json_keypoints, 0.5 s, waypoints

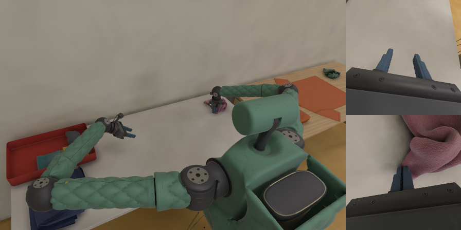R 819 -495 815, 1 -11 -99, 6 -99 11, 3. L 697 272 981, 1 -79 -62, -100 -1 0, 49. Base. Camera -257 599 1990, 64 -41 -65, -48 -88 9
{"right": {"points": [817.9, -482.3, 934.7, 818.3, -483.7, 814.2, 819.7, -506.8, 816.7]}, "left": {"points": [696.3, 365.9, 1055.2, 662.6, 271.2, 981.2, 731.5, 271.8, 981.2]}, "base": [0.0, 0.0, 0.000]}

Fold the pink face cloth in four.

{"right": {"points": [818.0, -486.6, 931.6, 818.1, -489.0, 811.2, 819.2, -508.9, 813.3]}, "left": {"points": [696.7, 365.3, 1055.3, 663.0, 270.6, 981.2, 731.9, 271.2, 981.2]}, "base": [0.0, 0.0, -0.001]}
